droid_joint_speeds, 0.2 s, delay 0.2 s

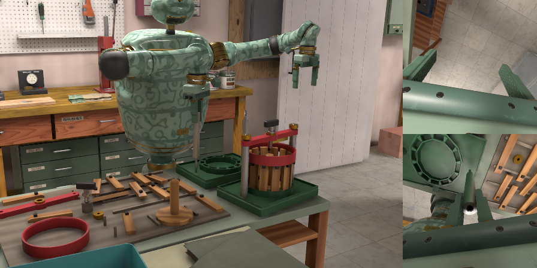R joints 103 35 -88 124 -121 112 30, 373 -108 227, 1 0 -100, 39 -92 1, 20. L joints 129 79 -105 107 148 -130 76, 407 433 302, 0 0 -100, 0 100 0, 110. Torso joints 319. Base. Camera 1512 -1031 570, -74 62 -26, 64 77 1

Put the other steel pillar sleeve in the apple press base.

[-0.15, -0.01, -0.11, -0.01, -0.15, -0.12, 0.07, 1.00, 0.00, 0.00, 0.00, 0.00, 0.00, 0.00, 0.00, 0.00, 0.000, 0.000, 0.000, 0.00]
